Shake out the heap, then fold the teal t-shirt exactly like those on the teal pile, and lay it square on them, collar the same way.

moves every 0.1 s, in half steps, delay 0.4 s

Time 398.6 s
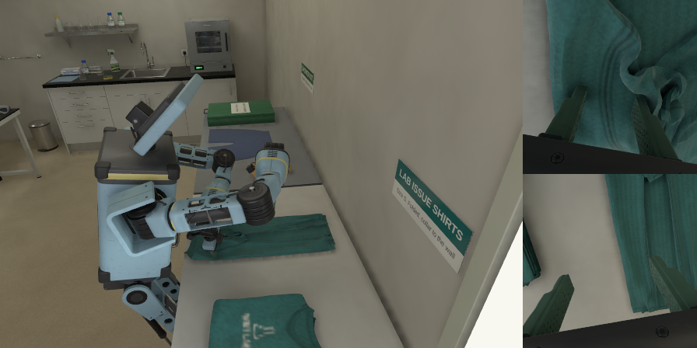C530 R505690517492600499491500600081e493638443 L443759528506594533517467593050e453675579

L503500518488500503517
L505500517489500500500
L504502516489500500515
L503502516492500501500
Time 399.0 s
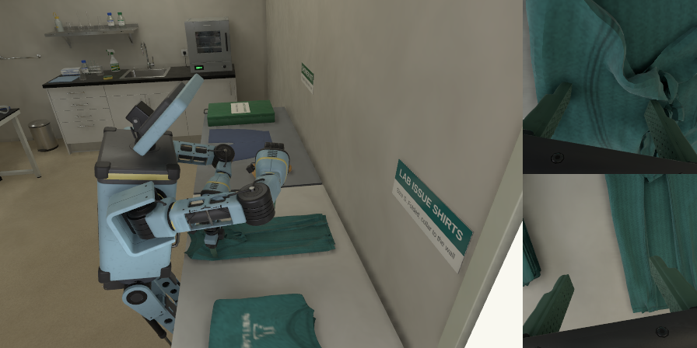C530 R505690517492600499491500600081e493638443 L444759532504597523517477596080e452674588

L502502514492500501500
L501502508
hold
hold
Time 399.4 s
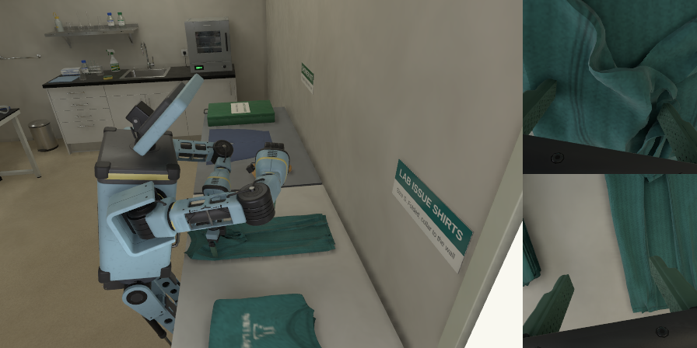C530 R505690517492600499491500600081e493638443 L445759536503599515517485597109e450673597

hold
hold
hold
hold
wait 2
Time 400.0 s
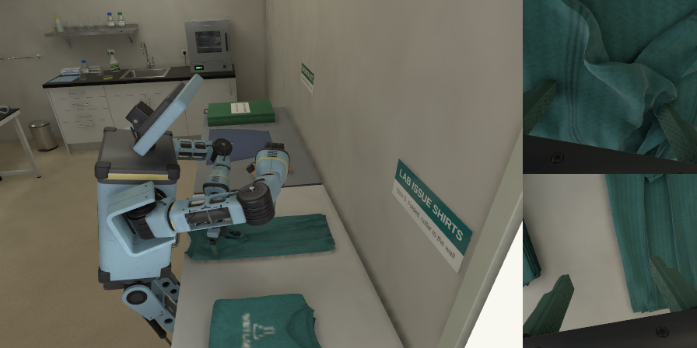C530 R506690517492600499491500600081e493638443 L445759537502599512517488598109e448672601

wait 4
L500498500494500502500
L501496502488500503500
L501496506482500503500
L501494508476500504500
L501492513476500504500
L502492519477500503500
L500492520480502504500
